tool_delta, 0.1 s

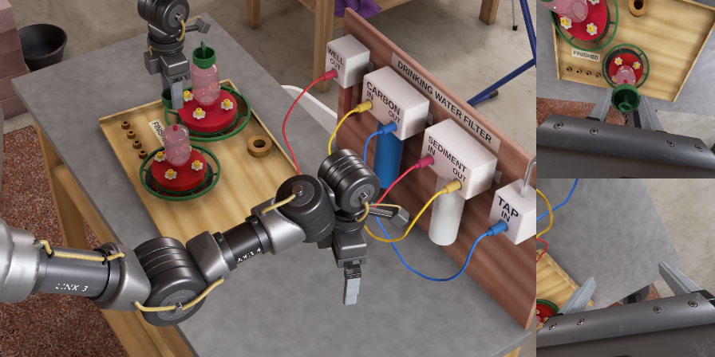R 119 1150 953, 0 100 0, 18 0 -98, 110. L -195 1143 1401, 0 100 0, 44 0 -90, 44. Camera 1388, 0 70 71, 100 0 0

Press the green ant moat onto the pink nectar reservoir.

R500501500 L500501501500500500490
